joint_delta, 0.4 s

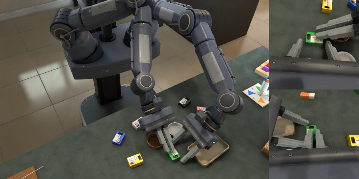R joints -58 86 -69 92 140 22 93, 670 -39 32, 82 4 -57, 4 -100 -1, 7. L joints -5 77 -4 35 33 68 82, 686 -9 16, 3 -73 -68, -100 -3 0, 60. Torso joints 445. Camera 987 -296 696, -64 28 -71, 41 91 -1

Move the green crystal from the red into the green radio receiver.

R497479505504481491501511 L499486499508498505503501
